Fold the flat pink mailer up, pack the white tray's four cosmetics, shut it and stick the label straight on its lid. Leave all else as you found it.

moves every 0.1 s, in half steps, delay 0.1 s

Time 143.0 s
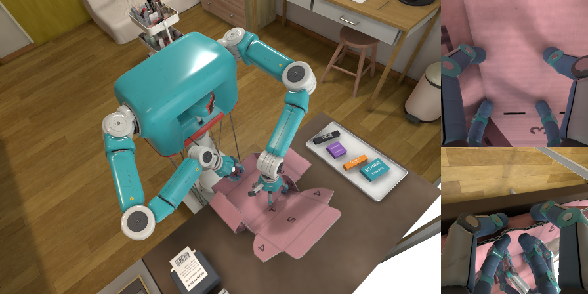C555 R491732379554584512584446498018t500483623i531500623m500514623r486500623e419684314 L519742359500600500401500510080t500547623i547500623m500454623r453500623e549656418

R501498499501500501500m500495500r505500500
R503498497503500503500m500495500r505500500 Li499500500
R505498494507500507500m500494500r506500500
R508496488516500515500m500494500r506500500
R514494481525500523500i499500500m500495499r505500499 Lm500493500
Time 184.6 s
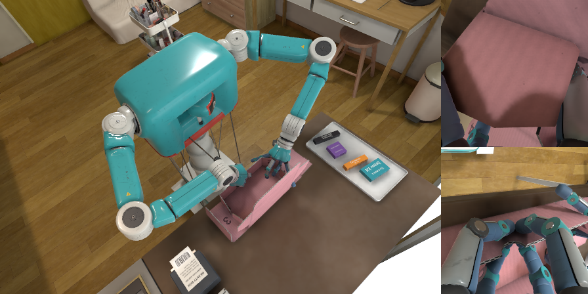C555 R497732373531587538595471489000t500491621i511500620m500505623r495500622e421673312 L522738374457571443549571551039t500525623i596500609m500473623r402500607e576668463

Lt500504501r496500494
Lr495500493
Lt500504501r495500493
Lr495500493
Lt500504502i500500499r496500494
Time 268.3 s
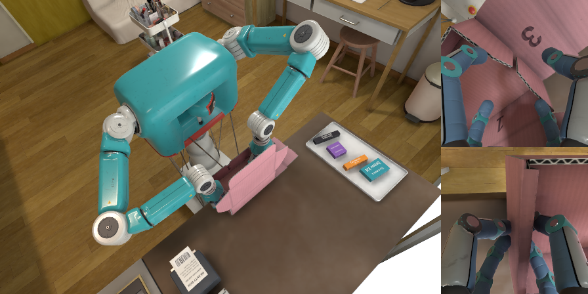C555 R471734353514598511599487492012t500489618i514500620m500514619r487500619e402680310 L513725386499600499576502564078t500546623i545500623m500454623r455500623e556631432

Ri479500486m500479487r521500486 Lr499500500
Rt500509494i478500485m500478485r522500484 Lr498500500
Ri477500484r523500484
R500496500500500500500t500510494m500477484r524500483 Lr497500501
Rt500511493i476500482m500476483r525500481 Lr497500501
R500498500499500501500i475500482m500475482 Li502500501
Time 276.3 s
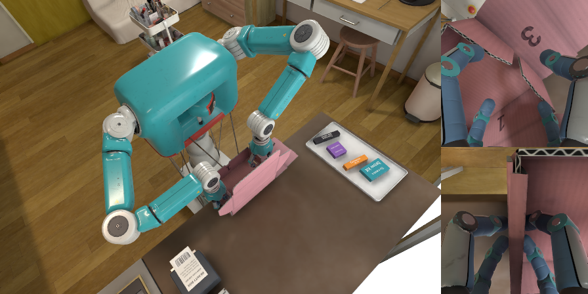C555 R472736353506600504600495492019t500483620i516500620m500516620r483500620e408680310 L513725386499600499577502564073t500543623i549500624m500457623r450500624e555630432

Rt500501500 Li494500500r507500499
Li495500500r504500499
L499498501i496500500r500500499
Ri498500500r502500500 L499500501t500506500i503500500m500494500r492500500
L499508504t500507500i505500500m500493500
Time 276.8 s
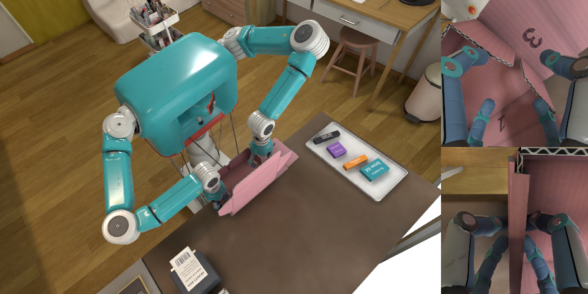C555 R472736353506600504600495492019t500483620i516500620m500516620r483500620e408680310 L513725386499600499577502564073t500543623i544500623m500457623r459500623e555631432

L500514506501500501500i507500500
L502514507i508500500r495500500
Rr501500499 L500514506503498500500i510500501r495500501
Ri499500499m500499499 Li511500500r494500501
Li513500501r493500502
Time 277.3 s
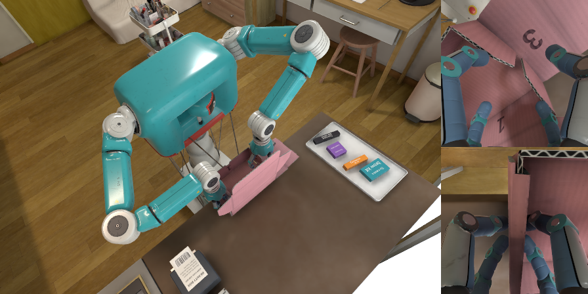C555 R472736353506600504600495492019t500483620i515500620m500516620r483500620e408680310 L513725386499600499576502565086t500550623i543500622m500450623r454500622e556631432

Rr502500499 L500512506i514500501r492500502
Ri499500499 Li514500501r491500502
Li515500501r491500501
Li514500500r491500501
R500498500
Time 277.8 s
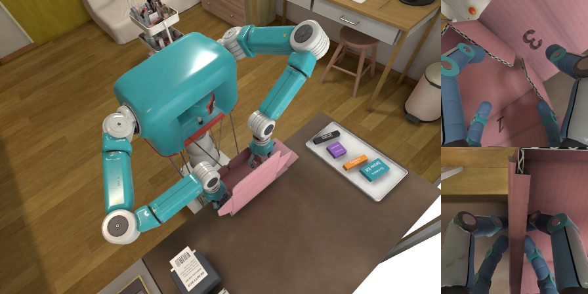C555 R472737353506600504600495492019t500483620i516500620m500515619r483500620e408680310 L514725386499600500576501565086t500550623i549500623m500450623r451500623e556631432

Lr494500500
Rr502500499 L499512504i506500500
Lt500498500i498500501m500502500r502500500
Rt500501499m500499500 Li495500501r504500500
Li494500501r505500500
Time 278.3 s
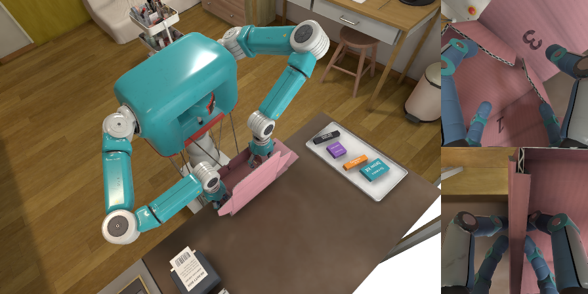C555 R472737353506600504600495492019t500483620i516500620m500515619r483500620e408680310 L513725386499600500576501565085t500549623i556500623m500451623r447500623e556631432

hold
Rt500500499 L502510504i494500501
Rr501500499 Lt500498500i492500500m500506499r507500500
Lt500487499i478500499m500522497r522500498
Lt500477496i465500493m500535491r535500492
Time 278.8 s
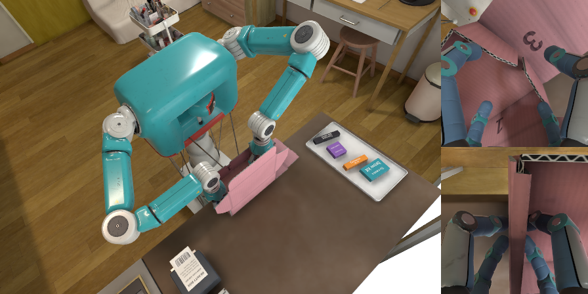C555 R472737353506600504600495492019t500483619i516500620m500515620r483500620e408680310 L514726387498600500576501565079t500547623i550500623m500455623r453500622e556632432

Rt500501500 Lt500501500i499500500m500496500r499500501
Rt500501501 Li510500501m500485502r487500502
Li518500503
Li509500501
L499498501
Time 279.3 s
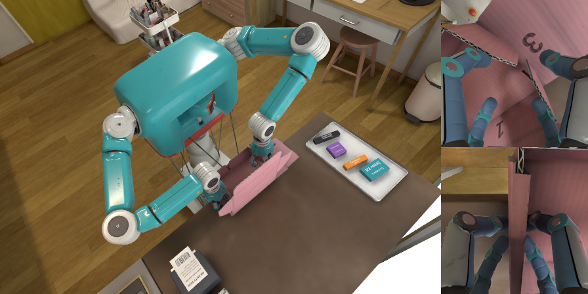C555 R472737353506600504600495492019t500483620i516500620m500515620r483500619e408680310 L514727387498600500576501565075t500545623i544500623m500457623r457500623e556632432

Rm500500499
Rm500500499 Lt500498500i498500500m500503500r502500500
Rm500500499 Lt500494499i492500499m500509499r509500499
Rm500500501 Lt500498500i498500500m500502500r502500500
Rm500499501 L499500501i501500500m500499500r499500500
Rr502500500
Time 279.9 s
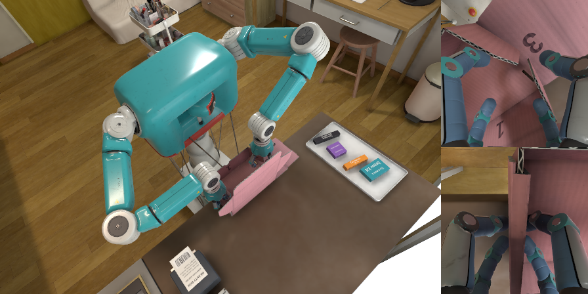C555 R472737353506600504600495492019t500484620i516500620m500516619r483500619e408680310 L514727387498600500576501565069t500542623i541500623m500460623r460500623e556632432

Rt500500499i499500500m500499500 Lt500501500i502500500m500497500
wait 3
Rm500500499
hold
L497496503
Rr501500499
Rt500500501
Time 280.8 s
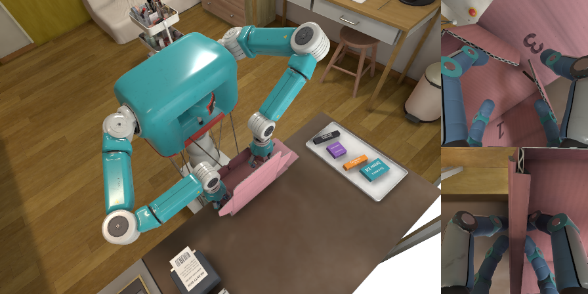C555 R472737353506600504600495492020t500483620i516500620m500516619r483500620e408680310 L513727387498600500576501565075t500544623i544500623m500456623r456500623e556632432

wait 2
Ri499500499m500499500 L500492500
L500484500500502500500t500504500i504500500m500496500r496500500
Rr501500500 L500478500t500508500i508500500m500492500r492500500
L501478501
L503484500
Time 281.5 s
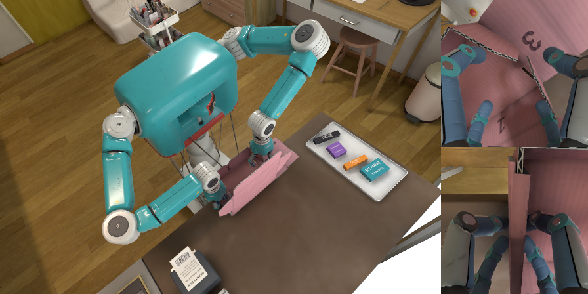C555 R472737353506600504600495492019t500483620i516500620m500516620r483500620e408680310 L514724387498600500577501564087t500550623i550500623m500450623r450500623e556630433

Rt500500499 L504492501
L506496502
L504496504
L503500503
Rt500501500 L503506503
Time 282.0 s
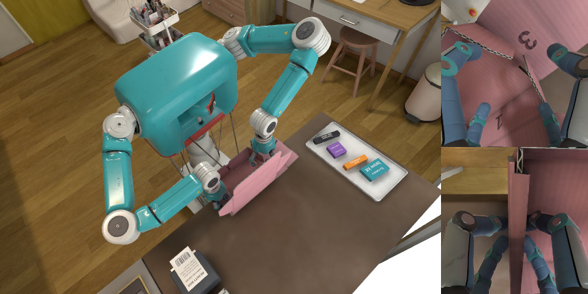C555 R472737353506600504600495492020t500483619i516500620m500516620r483500620e408680310 L515723387498600500577501564090t500552623i552500623m500448623r449500623e557630435

L503512503
L501514501
L500512500
L499508501
L497508500
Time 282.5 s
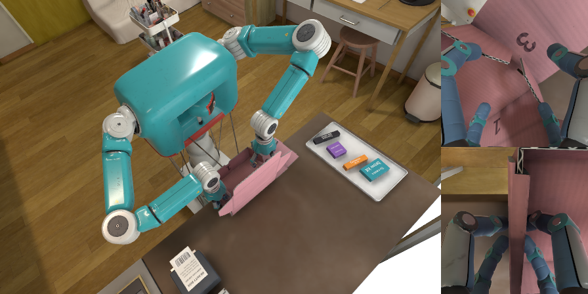C555 R472737353506600504600495492019t500483620i516500620m500516620r483500620e408680310 L516725387498600500577501564090t500552623i552500623m500448623r449500623e557632434

Ri498500500 L496508499
L494508498i500500501r498500501
L494508498
L496508499r497500501
L497508500
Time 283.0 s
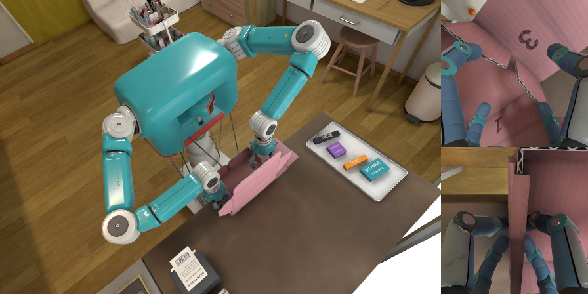C555 R472737353506600504600495492019t500483620i515500620m500516620r483500620e408680310 L515725386498600500577501564090t500552623i552500623m500448623r450500623e557632433

Rr502500499 Lr496500501
Li501500501
hold
Ri499500499 Lr495500501
hold
Rm500499500
Lr495500500
hold
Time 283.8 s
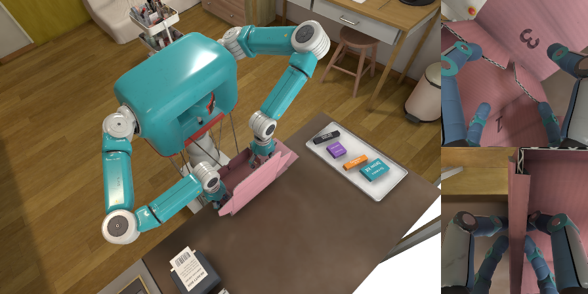C555 R472737353506600504600495492019t500483620i516500620m500516620r483500620e408680310 L514725386498600500577501564090t500552623i551500623m500448623r449500623e557632433

Li502500501r494500500
hold
Ri499500500
hold
Rm500499499
Lt500499500i501500500m500501500r496500499
L500510503t500497500i497500500m500505500r502500500
Lt500491500i488500500m500514500r512500500
Ri499500499 L499510501t500481498i474500496m500527496r527500496
Lt500471494i459500489m500539489r541500489
Lt500503500i503500500m500494500r497500500
